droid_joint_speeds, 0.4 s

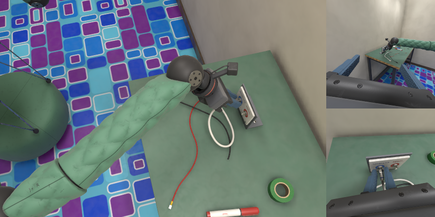R joints 63 63 -60 92 -137 63 30, 940 -582 63, 69 -23 -68, -7 -96 26, 20. L joints 30 9 -19 136 -133 69 -15, 646 -32 252, 55 -83 -7, -82 -52 -22, 110. Torso joints 527. Base. Camera 651 -826 731, 12 39 -91, 95 -30 0

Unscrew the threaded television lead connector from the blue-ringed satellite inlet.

[-0.27, 0.08, 0.36, -0.23, 1.29, -0.58, -0.10, 0.82, 0.00, 0.00, 0.00, 0.00, 0.00, 0.00, 0.00, 0.00, 0.000, 0.000, 0.000, 0.000]
